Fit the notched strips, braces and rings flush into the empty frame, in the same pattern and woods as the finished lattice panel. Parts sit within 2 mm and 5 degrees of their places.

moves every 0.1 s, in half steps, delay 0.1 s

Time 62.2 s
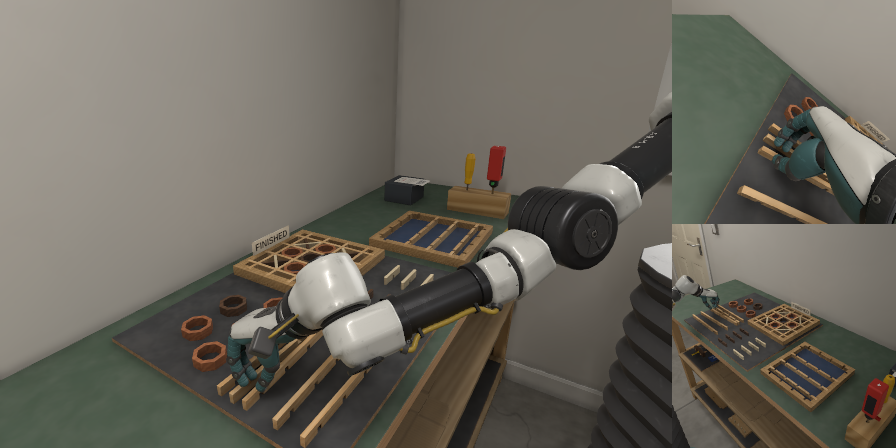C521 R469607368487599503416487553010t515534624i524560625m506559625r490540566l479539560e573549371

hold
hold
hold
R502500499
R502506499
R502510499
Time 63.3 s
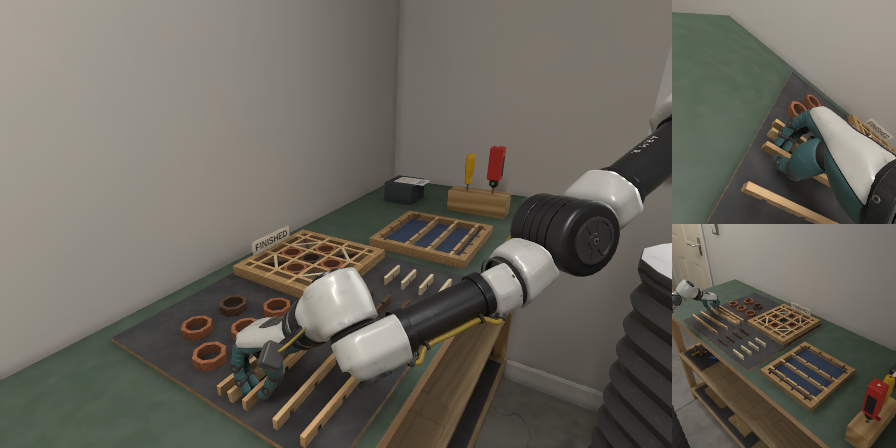C521 R469611368484599503416485553010t515534624i524560625m506559625r490540566l479539560e574552372

hold
hold
hold
Rt500505500i498497500m499497500
hold
Ri498497500m499497500
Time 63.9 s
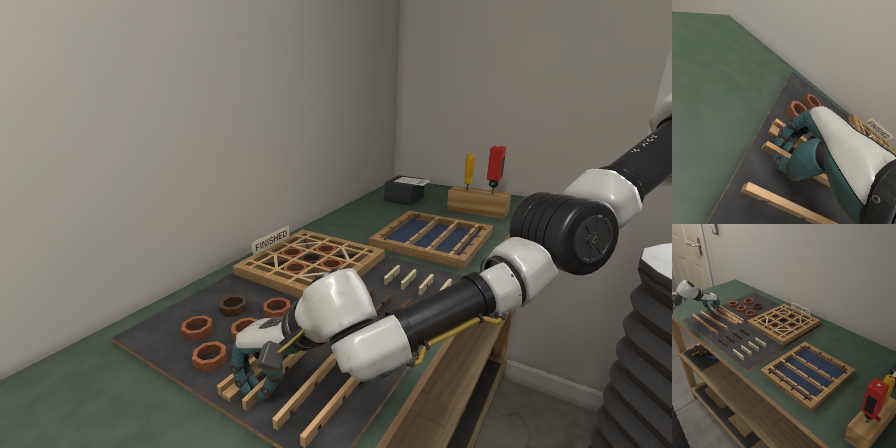C521 R469611368484599503416485553008t515535624i524559625m506559626r490540566l479539560e574551372

Rt500505500i498497500m499496500
Rt500507499m499495499
Rt500510497i498496499m499494497
Ri499494498m499495497
Rt500508497
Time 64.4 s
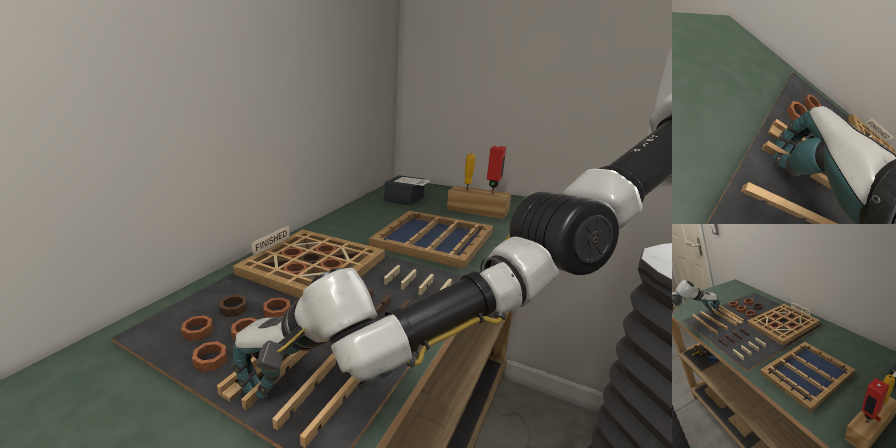C521 R469611368484599503416485553004t515538625i521557626m504556626r490540566l479539560e574551372

hold
hold
R507496496
R511496495500498500500
R514496492500494500500
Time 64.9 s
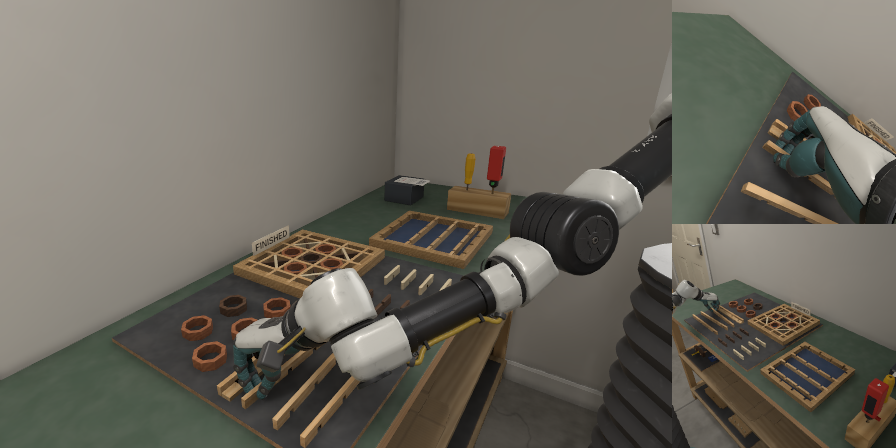C521 R469611368484599503416485553004t515537625i520557626m503556625r490540566l479539560e575552372

R517496488500492500500
R517496487500492500500
R517496488500494500500
R514496492500494500500
R510496493
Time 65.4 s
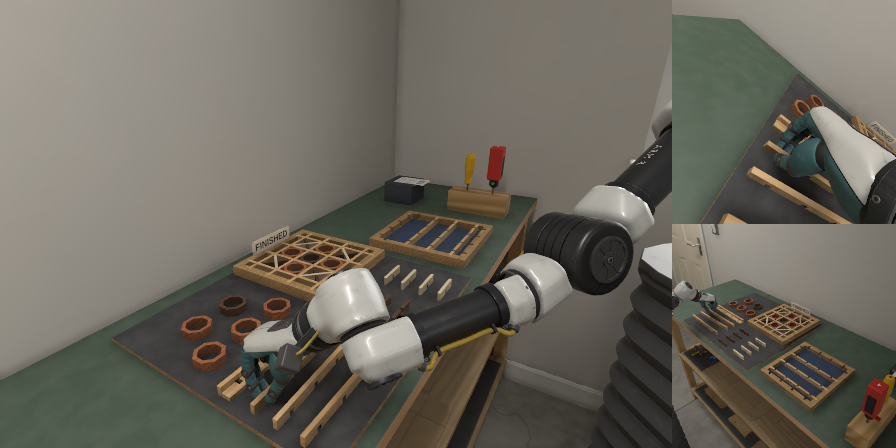C521 R473611365484599502413485548004t514537625i520556626m503556625r490540566l479539560e580559371

R507496496
hold
hold
hold
Rt499495499i499503500m500504500
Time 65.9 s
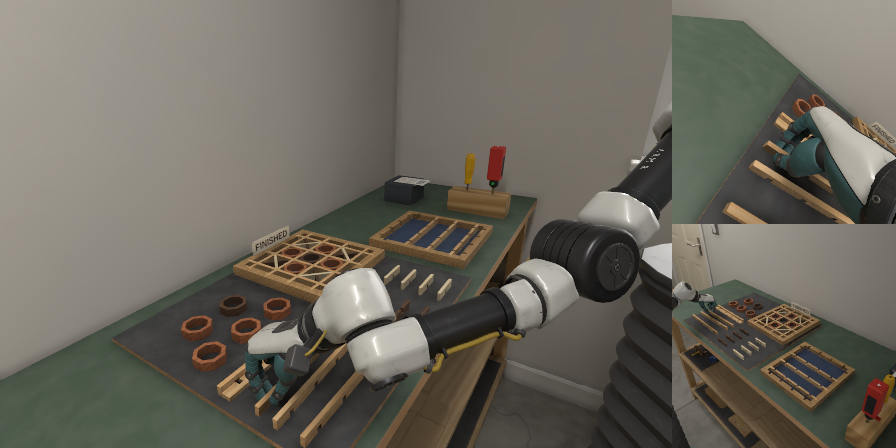C521 R474611365484599502412485546004t514537625i520556626m503555625r490540566l479539560e582561370

R501496498501498502500t500497499
Rt500496499i499503500
R504498499500500500500t500496500i500503500m500504500
Rt499499500i501503500
R502496499t499501500
